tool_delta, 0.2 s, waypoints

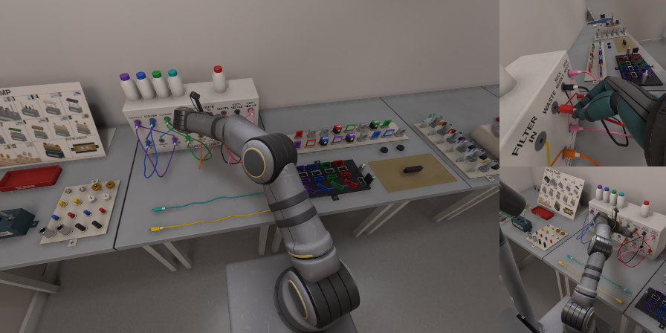R -95 497 629, -9 61 79, 99 17 -2, 0, tips 11 29 106, 14 44 106, 6 37 57. Base. Head -10 51. Camera 675, 0 78 63, 100 0 0

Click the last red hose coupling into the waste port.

R503498504502499500500t501511497i501493498m500500500 B500500500
